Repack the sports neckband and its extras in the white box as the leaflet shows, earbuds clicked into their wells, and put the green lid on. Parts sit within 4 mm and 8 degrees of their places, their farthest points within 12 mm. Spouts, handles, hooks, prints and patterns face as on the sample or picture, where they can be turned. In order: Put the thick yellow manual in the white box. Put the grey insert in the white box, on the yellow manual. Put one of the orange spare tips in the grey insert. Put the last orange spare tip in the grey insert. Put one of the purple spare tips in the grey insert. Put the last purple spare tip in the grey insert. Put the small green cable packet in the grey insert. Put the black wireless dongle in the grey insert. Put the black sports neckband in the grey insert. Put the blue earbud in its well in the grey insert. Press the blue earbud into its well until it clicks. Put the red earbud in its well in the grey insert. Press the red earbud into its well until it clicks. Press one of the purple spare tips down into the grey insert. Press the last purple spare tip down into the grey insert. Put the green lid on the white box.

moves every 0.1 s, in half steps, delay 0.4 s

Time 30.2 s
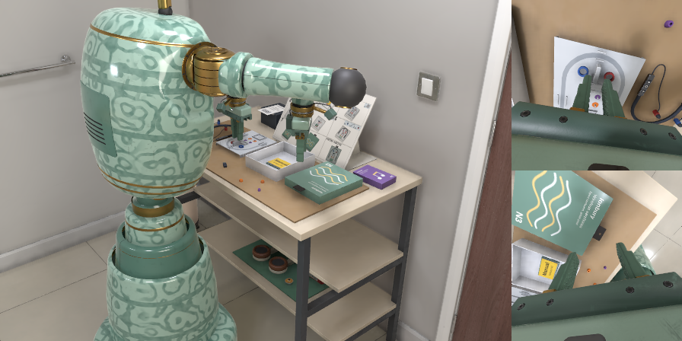C527 R533676617500600500481500402061e552602550 L484702702500600500437500578019e414658718

L500500500500500500496
hold
L498500501500500500497
L500498500
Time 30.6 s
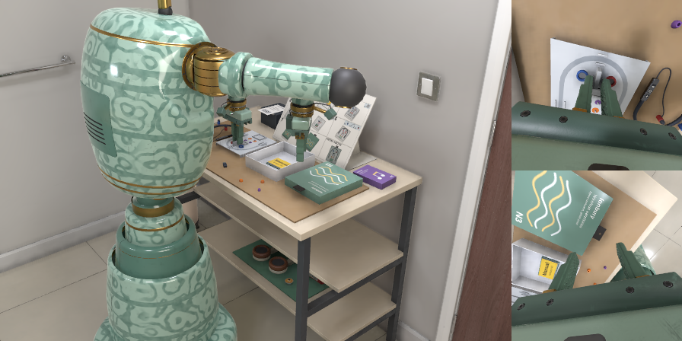C527 R533676617500600500481500402061e552602550 L484704702500600500437500578015e413659717

L500498500500500500497
hold
L500496500
L500484500500500500506
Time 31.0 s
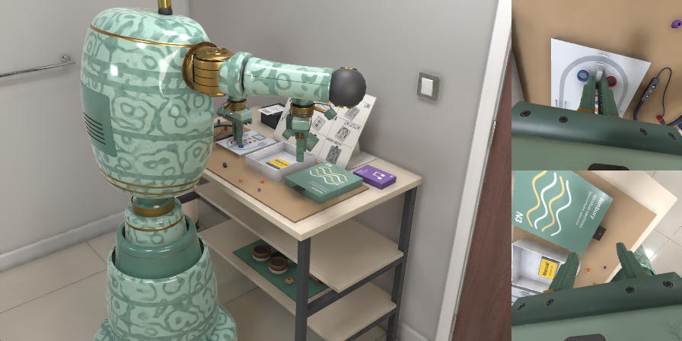C527 R533676617500600500481500402061e552602550 L484705702500600500437500578006e413659717

L499470498500502500500
L504452494500514500500e514484516
L511440490500526500500e526478519
L517454483500542500500e533482510
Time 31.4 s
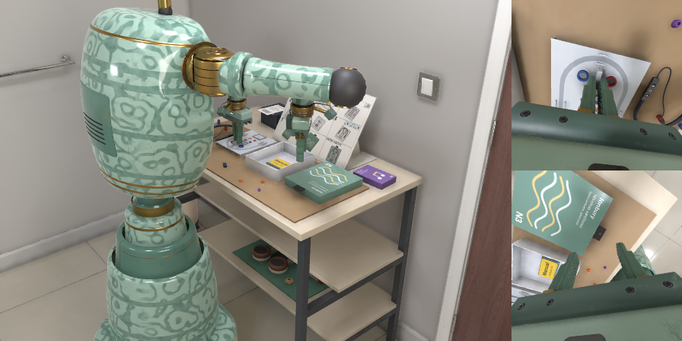C527 R533676617500600500481500402061e552602550 L484703703500600500437500578006e414658717

L524474479501558502500e535492496
L528490477501566502500e535502486
L530496477500568500500e533508480
L529500475500568500500
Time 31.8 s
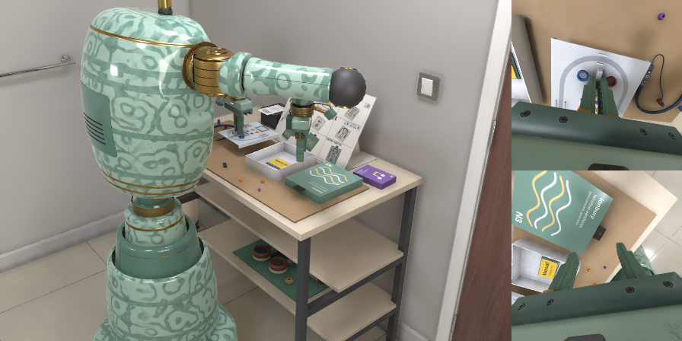C527 R533676617500600500481500402061e552602550 L486694701500600500449500586006e416655720

L528500477500568500500e533494491
L528500477500568500500
L530498477500568500500
L530498477500568500500
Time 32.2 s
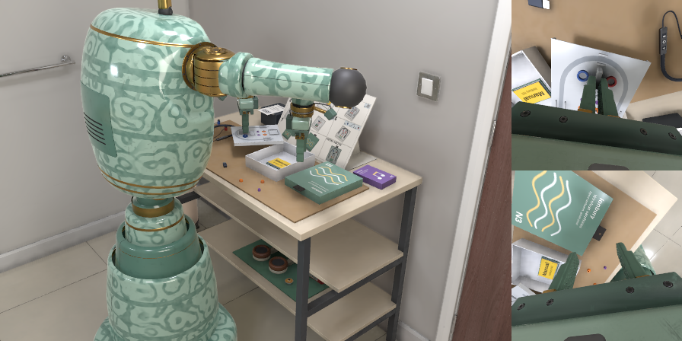C527 R533676617500600500481500402061e552602550 L493692696500600500502500600006e426655717

L530498477502568499500
L528500477502568499500e527508469
L527500476500570500500e527508467
L529498475500570500500e527504469
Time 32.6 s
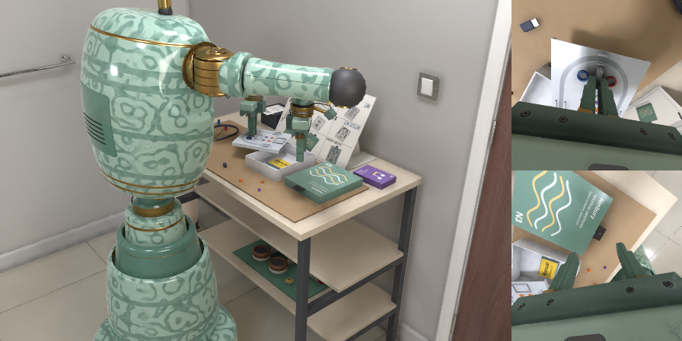C527 R533676617500600500481500402061e552602550 L499692691499600500551501586006e433654714

L530498477500568500500e528502471
L530498477500568500500
L530498477500570500500
L529498475499570498500
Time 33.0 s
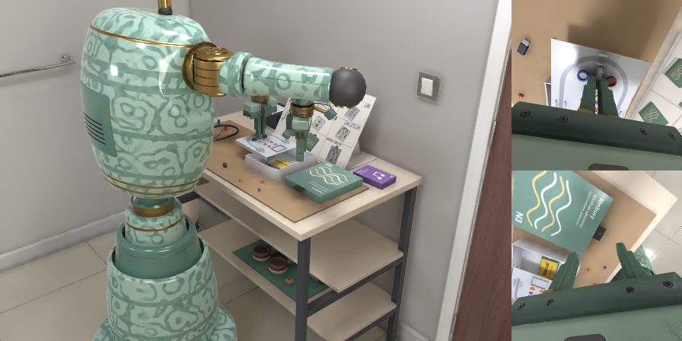C527 R533676617500600500481500402061e552602550 L505692686499600500587500549006e439655707

L528500477499568498500
L528500477502568499500e524496472
L530498477502570499500e526494472
L530498477500568500500e526490476
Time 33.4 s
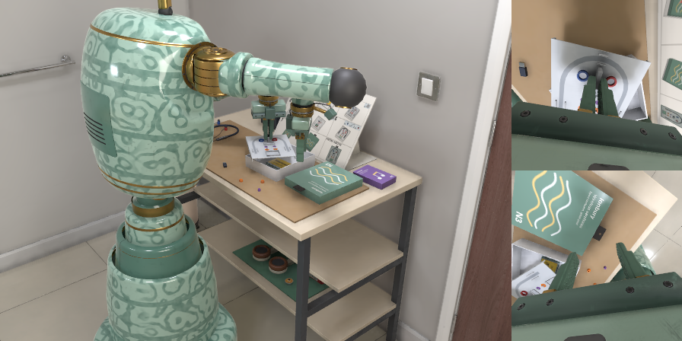C527 R533676617500600500481500402061e552602550 L511692681499600500600501506006e444655703

L528498477500566500500e525488481
L521500482500554500500e520490485
L516500486500540500500
L509500490499522498500
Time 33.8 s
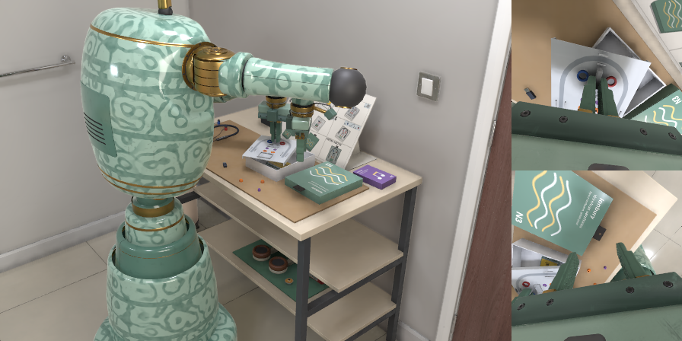C527 R533676617500600500481500402061e552602550 L519692675500600500587501450006e451653696

L503500497499510498500
hold
hold
hold
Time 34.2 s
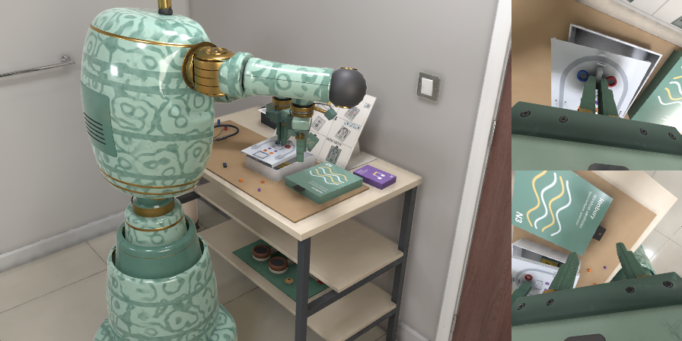C527 R533676617500600500481500402061e552602550 L522692672500600500567500426006e454651694

hold
L502500499
L508500499
L510500499500502500500
L510500499
L509498497
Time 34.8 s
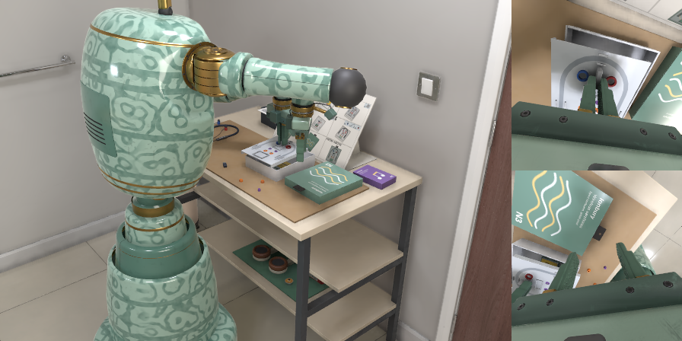C527 R533676617500600500481500402061e552602550 L522692672500600500566500425006e454651694

L512498498
L510500499
L508500499
L506502498500502500500
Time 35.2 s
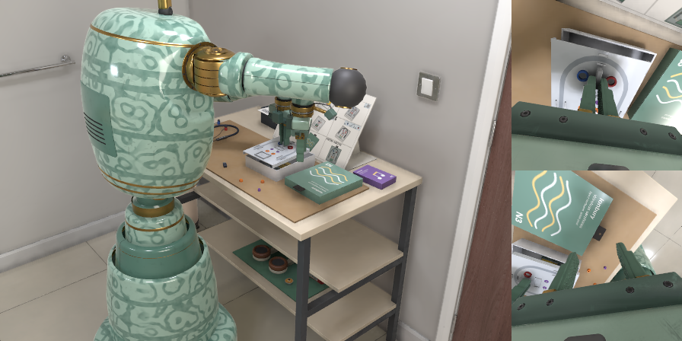C527 R533676617500600500481500402061e552602550 L524693672500600500566500425006e456650693

L504506499
L502510499
L500510500
L497510499
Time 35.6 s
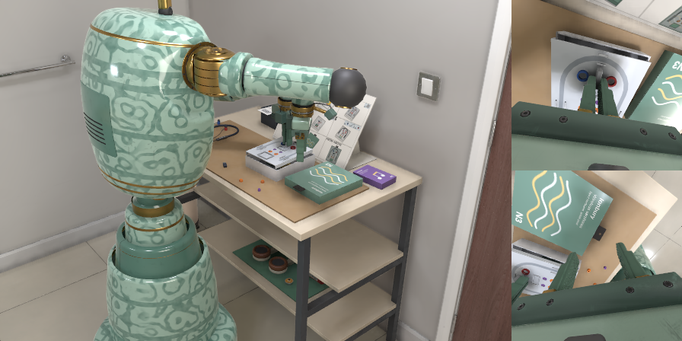C527 R533676617500600500481500402061e552602550 L527693672500600500566500425006e458649692

L497510499
L498510501
L498510501
L500510500
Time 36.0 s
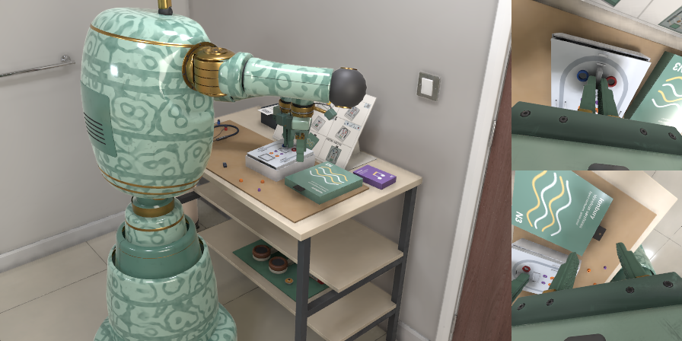C527 R533676617500600500481500402061e552602550 L527695672500600500565500424006e458649691

L500510500
L500510500
L497510499
L497508499
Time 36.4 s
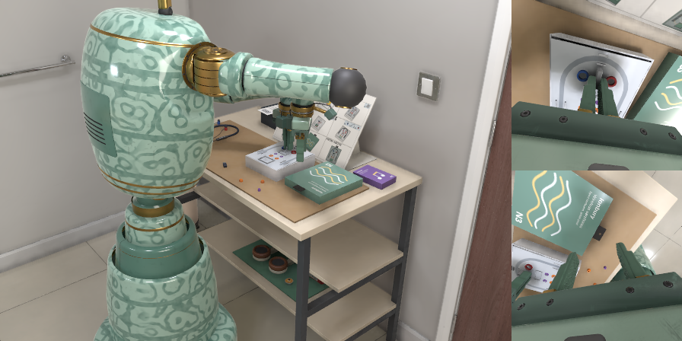C527 R533676617500600500481500402061e552602550 L527697672500600500565500424006e457649691

L500508500
L500510500
L500510500
L498510501
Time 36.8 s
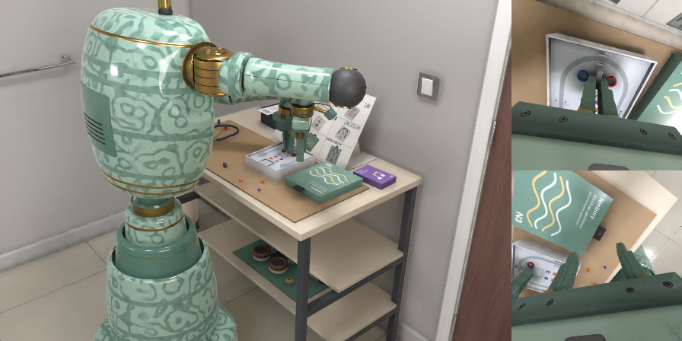C527 R533676617500600500481500402061e552602550 L527700672500600500565500424006e457650690

L500510500
L500510500
L500510500
L500498500
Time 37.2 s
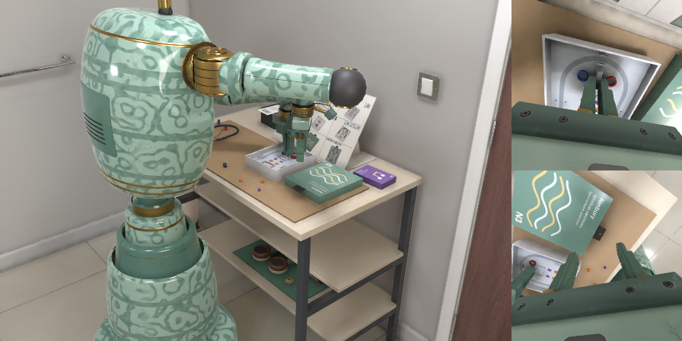C527 R533676617500600500481500402061e552602550 L527702672500600500565500424006e457650690

hold
hold
hold
L497498499
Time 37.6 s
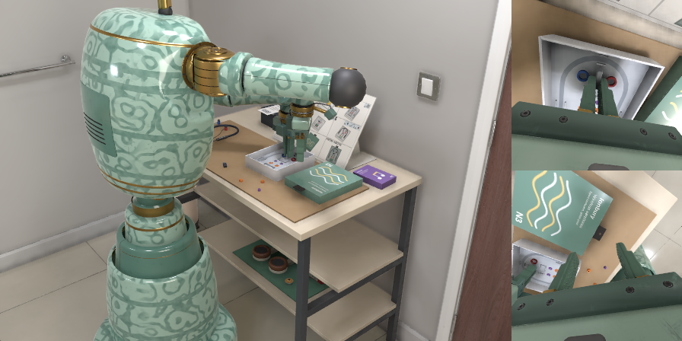C527 R533676617500600500481500402061e552602550 L527704672499600499565500424006e457650690

hold
R496500501500500500478 L500500500500500500511
R486498509500496500500
R469500521500488500470 L499496498
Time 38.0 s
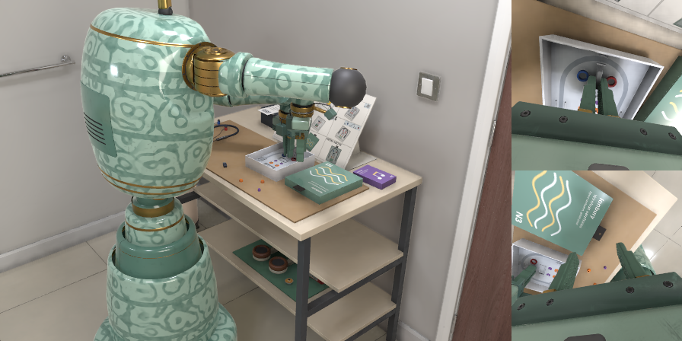C527 R533676617500600500481500402061e552602550 L527703672500600500565500424006e457650690

R441512542500478500500 L498484501
R415528560500470500500 L492468503
R403550568500466500500 L474442511500502500500
R405572567500468500500 L450418520500504500500
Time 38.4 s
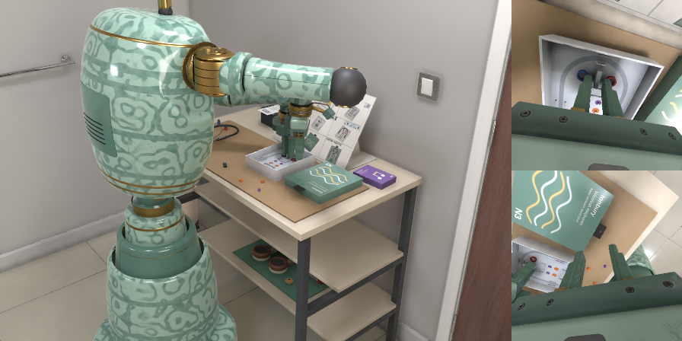C527 R530676619500600500485500401021e553602554 L527703671500600500565500424017e457650690

R425586552500474500500 L421406534500508500500e458482597
R450588532502482499500 L395412545500512500500e446448642
R476572515 L374438553499512504500
R492548503 L368466553499512504500
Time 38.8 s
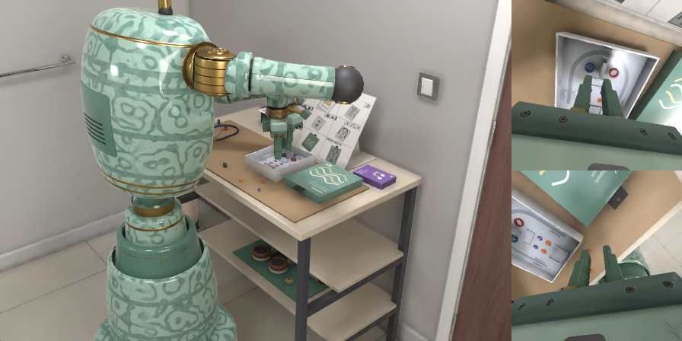C527 R511687633500600499508499400021e554611580 L522691674501600500564500423017e454651695

R499524498 L368484553499514504500
L374496551499514504500e386494561
L393500544499510504500e398498540
R500500500500498500500 L416500534499508504500e416496527
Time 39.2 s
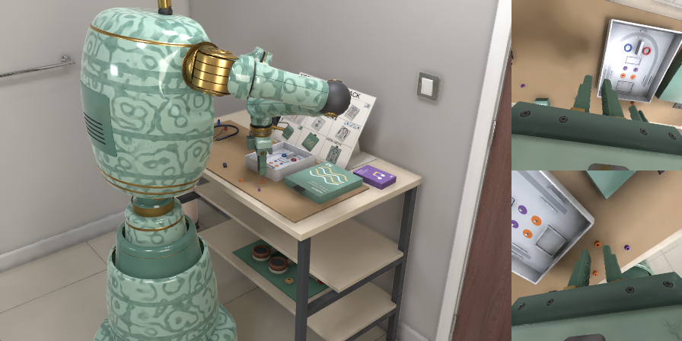C527 R505701637500600500516499401021e550621588 L501678684502600501558499419017e443644717

L448500520
L475502509
hold
R500498500
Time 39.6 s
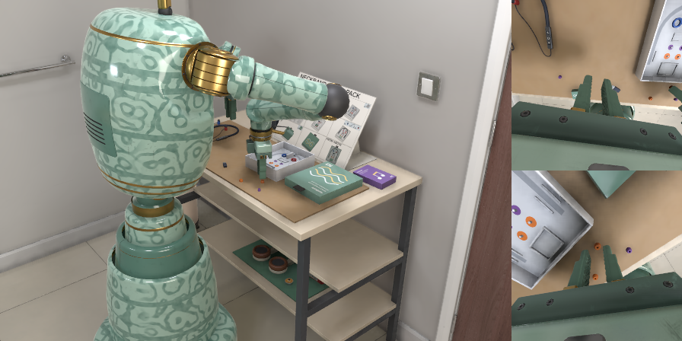C527 R505703637500600500516500401021e549624587 L477677694501600501551500414017e420642730

R500498500
L497498499500502500500
hold
L500500500
L500500500
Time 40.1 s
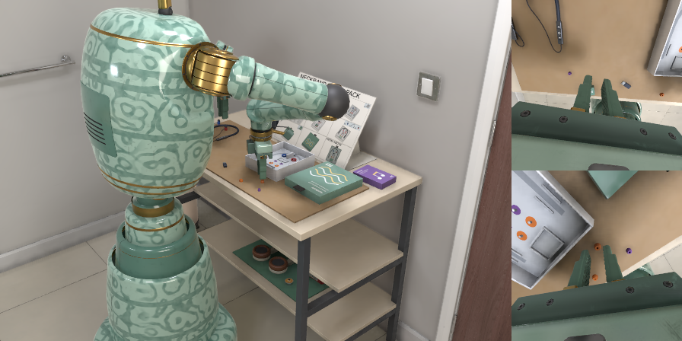C527 R505703637500600500517500401021e549624587 L472677696500600500550500413017e412642732

hold
R499504498
R501512496500502500500
R501520496
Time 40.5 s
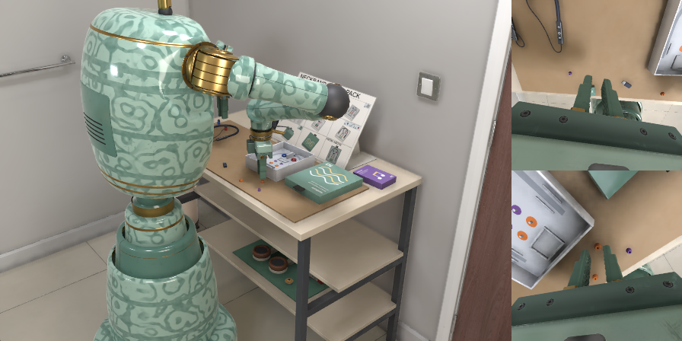C527 R505703637500600500517500401021e549624587 L472677696500600500549500413017e412642732

R499522498
R500516500
R500508500500500500497
R499502498501500502496
